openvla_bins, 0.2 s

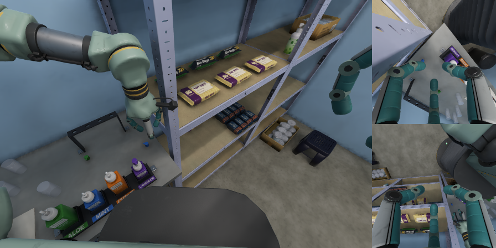R 227 -4 176, 0 65 76, -100 4 -3, 45, tips 0 -31 147, 26 15 146, -26 15 146. L -123 17 488, 0 65 76, 39 70 -60, 40, tips 0 28 146, 25 -14 146, -24 -13 146. Base. Camera 1445, 0 -65 -76

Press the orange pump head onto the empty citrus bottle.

128 128 128 128 128 128 81 128 128 128 128 128 128 128 128 128 110 135 121 128 128 128 73 128 128 128 127 128 129 128 128 128 128 128 128
